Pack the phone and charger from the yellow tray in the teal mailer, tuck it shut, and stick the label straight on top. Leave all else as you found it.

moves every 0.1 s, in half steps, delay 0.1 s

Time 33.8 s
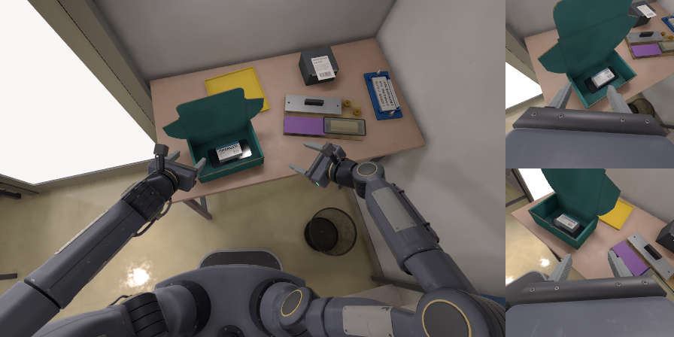C572 R533682322443564551556485582069e572600225 L455674316522570568595500470068e414592215

R441480591488502497500 L452500546496502502500
R440482588487500499500 L452500546496502502500
R440482588487500499500 L452498546496502502500e479512534
R444482585487502499500 L454500542495502501500e474514536
R448482579488502500500 L453500539e473514533
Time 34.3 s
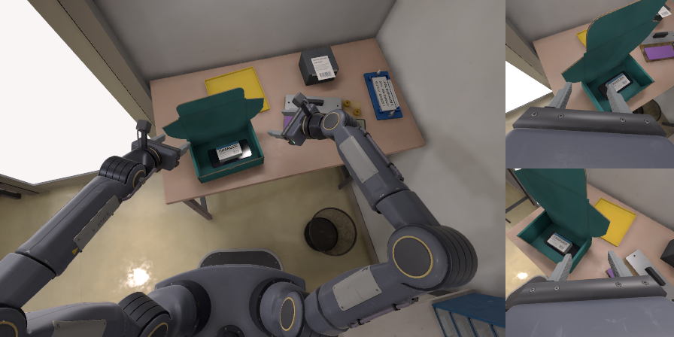C572 R516677349445572541556496583069e566608253 L442675330521573565595500469068e410595225

R454484568488500500500 L462500533497500501500e475514529
R468488546 L472498523e480512521
R482492526 L484498511e489508514
L496498502
R500498500
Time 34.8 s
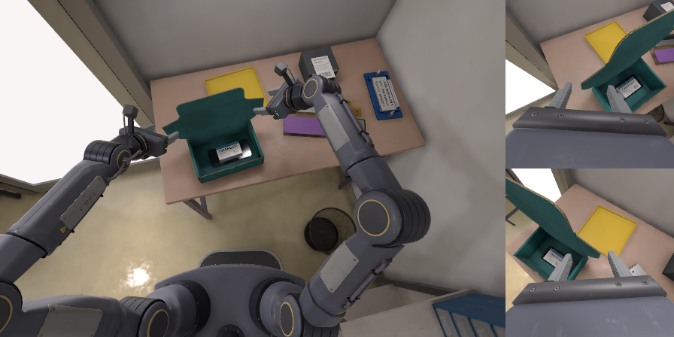C572 R508675360445574537556500583069e560613264 L436675335521574564595500469068e406597229

hold
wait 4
R500496496
hold
hold
hold
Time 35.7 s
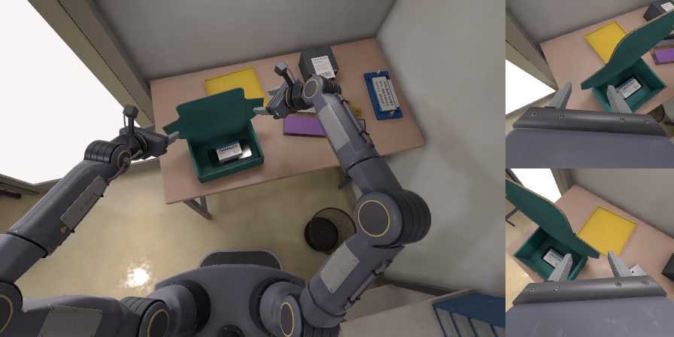C572 R508674360445574538556500583069e560613264 L436675335521574564595500469068e406597229

R482522510 L508522519
R466544522500500500470 L513544536500500500471e494520560
R466546522 L512546538e491524558
R477530514500500500460 L504528524500500500460e492518537
R488514504500502500460 L505512508500500500460e495510520
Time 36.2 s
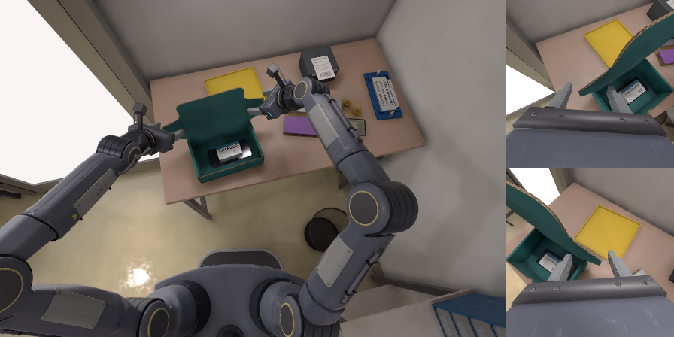C572 R503682364445574537556500583069e557617269 L437682342521574563595500469068e405600238

R496506500500502500460 L502506501500500500460e495506513
R500500496500500500460 L500502496500500500460e493504503
R505500491500500500461 L499500490500500500460e495502497
R507500485 L505498484500500500470e495500492
R514502485 L500500481e495498490
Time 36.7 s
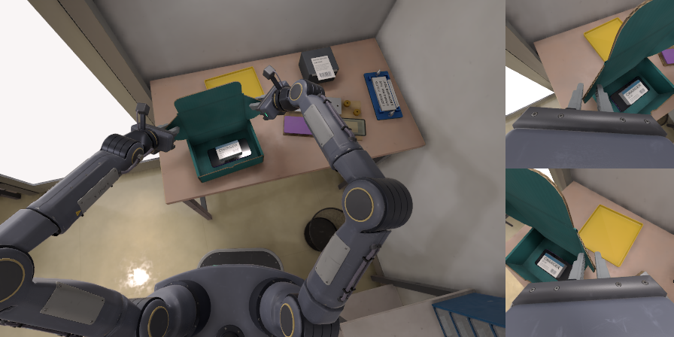C572 R501684363444574537555501583007e557617270 L439684342522574563595500468011e403602240

R525500485 L491500476
R524500479 L493500473
R519500476 L502500473
R511500474500508496500 L507500476498494503500
R504500477502518497500 L509502482500490504500
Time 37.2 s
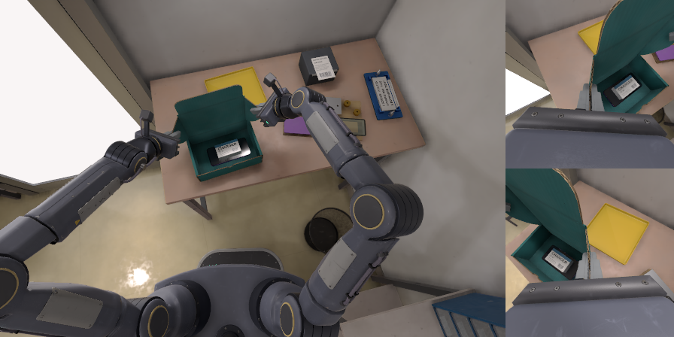C572 R501684358443573537555501584002e559615266 L442684337523574564594499467002e403601237

R500502481504530498500 L505502487502488504500
R496502484504536500500 L504502489504488505500
R495502485504538500500 L503502490504488505500
R493504484504536500500 L504504493505488503500
R493504484505534503500 L505506491505490503500
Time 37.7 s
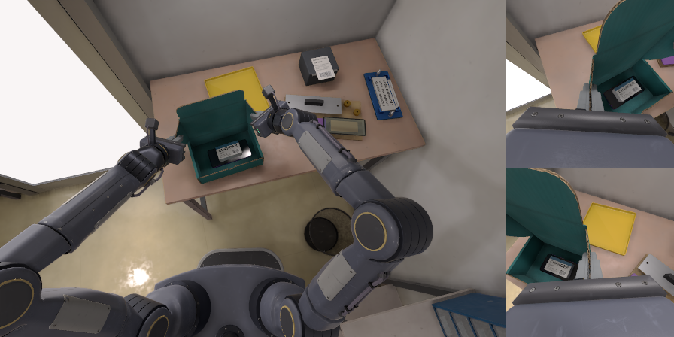C572 R501684354454571553575499566002e555607258 L444684334515571568597502476002e413597234

R495504485505530503500 L507514492505490503500
R494504487504528505500 L505512491505490503500
R492506486504528505500 L506518490502490504500
R490506485506532506500 L505520487502488504500e660512494
R492506486506528506500 L504508489505488503532e645522492
